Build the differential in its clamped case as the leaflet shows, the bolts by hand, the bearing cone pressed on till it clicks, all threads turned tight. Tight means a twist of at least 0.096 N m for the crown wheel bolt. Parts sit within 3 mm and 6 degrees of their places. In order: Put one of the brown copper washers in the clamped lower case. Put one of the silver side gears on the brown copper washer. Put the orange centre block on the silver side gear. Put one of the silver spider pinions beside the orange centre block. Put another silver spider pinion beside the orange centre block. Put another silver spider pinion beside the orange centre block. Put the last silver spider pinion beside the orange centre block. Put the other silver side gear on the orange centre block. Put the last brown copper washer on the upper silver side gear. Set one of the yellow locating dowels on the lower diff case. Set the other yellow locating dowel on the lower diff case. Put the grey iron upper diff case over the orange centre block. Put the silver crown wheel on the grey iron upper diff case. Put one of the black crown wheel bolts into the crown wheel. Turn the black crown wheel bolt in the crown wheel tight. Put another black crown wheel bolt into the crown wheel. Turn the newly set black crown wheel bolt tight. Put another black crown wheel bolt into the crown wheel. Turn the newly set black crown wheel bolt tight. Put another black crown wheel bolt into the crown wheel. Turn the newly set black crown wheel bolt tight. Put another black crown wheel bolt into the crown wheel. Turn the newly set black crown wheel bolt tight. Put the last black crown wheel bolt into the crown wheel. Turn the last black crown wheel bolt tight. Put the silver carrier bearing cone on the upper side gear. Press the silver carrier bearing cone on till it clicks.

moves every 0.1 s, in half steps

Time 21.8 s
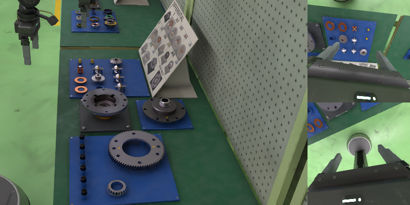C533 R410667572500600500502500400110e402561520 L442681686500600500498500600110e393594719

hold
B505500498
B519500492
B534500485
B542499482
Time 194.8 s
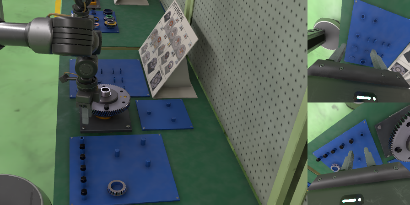C533 R460712544500600500504500600032e458610493 L438705679500600500598500520075e410614727

R489542470500422500500
R489548475499424501500
R490548480500428500500e496558474
R492542483500440500500
R495530488500458500500
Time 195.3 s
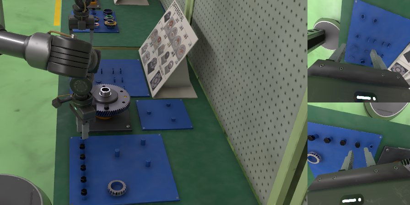C533 R458724538500600500444500583032e457622487 L438705679500600500598500520075e410614727

R497516494500478500500
R499506499500492500500
hold
hold
hold
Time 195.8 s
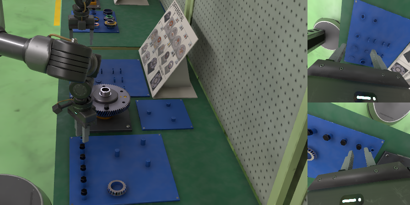C533 R458726537500600500436500577032e457623486 L438705679500600500598500520075e410614727

R500514500
R499530501
R499540501500502500500
R500540500
R500530500
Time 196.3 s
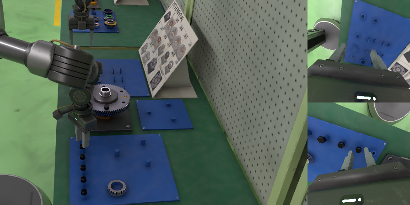C533 R458733537500600500437500577032e458629487 L438705679500600500598500520075e410614727

R499520499
R499510499
hold
hold
R500500500500500500468
hold
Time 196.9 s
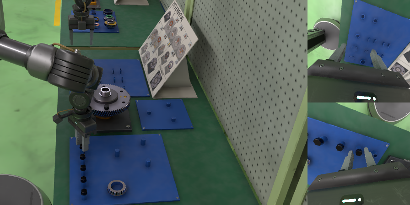C533 R458736537500600500437500577032e458631487 L438705678500600500598500520075e410614727

hold
hold
hold
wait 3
R500480500
R500462500
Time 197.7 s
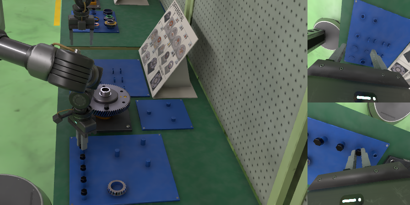C533 R458735537500600500437500577016e458630487 L438705678500600500598500520075e410614727

R500442500
R499428501
R500404503e491424490
R500388506500498500500e486410491
R503392524500482500500e492414512
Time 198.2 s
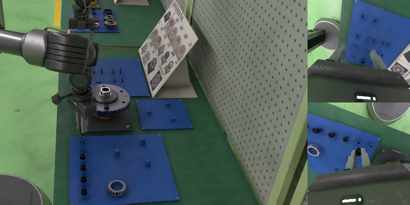C533 R458714538501600500436500577016e456614485 L438705678500600500598500520075e410614727

R506410548499464501500
R511448576499444501500
R516480599499430501500
R517500609500422500500
R515502610500422500500
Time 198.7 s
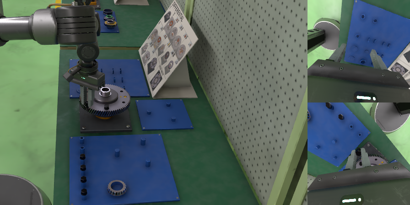C533 R461702557500600499407500537016e460605503 L438705679500600500598500520075e410614727

R514500608501422499500e517492609
R514498608501422499500
R515498607501422499500
R517500609501422501500
R517502606500422500500
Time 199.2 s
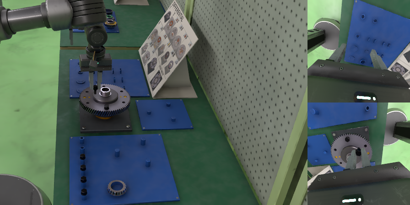C533 R464702585500600500405500469016e463604531 L438705679500600500598500520075e410614727

R516500604500424500500
R514500600501428499500
R513498593501432499500
R511500579501442499500
R508502563500454500500
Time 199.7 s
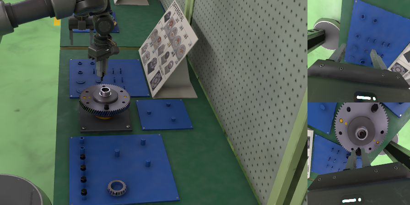C533 R468702609500600499440500420016e458604555 L438705679500600500598500520075e410614727

R507512547500464500500
R507526534501474499500
R503542519501484499500
R500550506
R500542500
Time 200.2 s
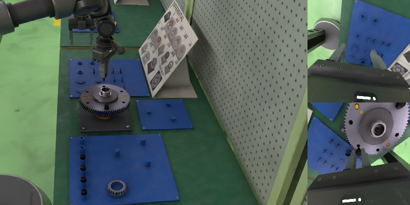C533 R469710617500600500458500409016e456609565 L438705679500600500598500520075e410614727

R500528500
R501512499
hold
hold
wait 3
R499502501
